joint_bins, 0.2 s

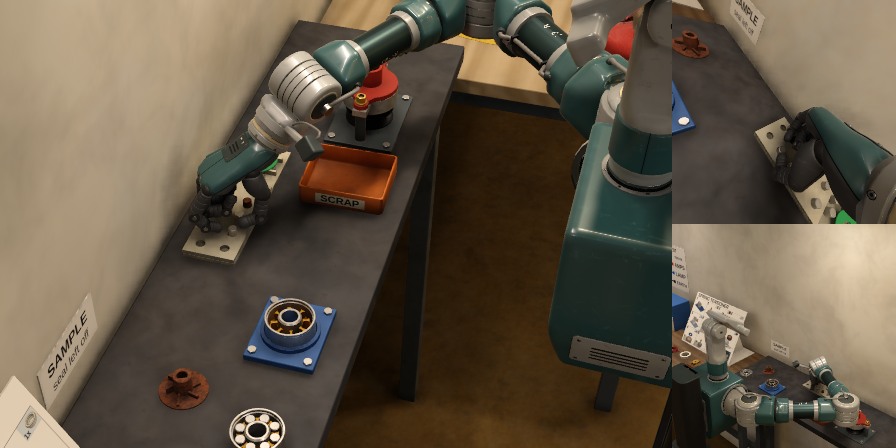R joints 92 49 -94 110 -107 50 -143, 549 -52 17, -2 11 -99, 84 54 5, 10, tips 17 29 106, 18 65 108, 6 44 74, -10 40 66, -21 39 60. Torso joints 594. Camera 81 957 1025, 22 -71 -67, -95 -31 1

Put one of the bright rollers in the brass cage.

126 127 127 127 125 126 129 27 128 128 128 128 128 128 128 128 128 128 128 128 128 128 128 128
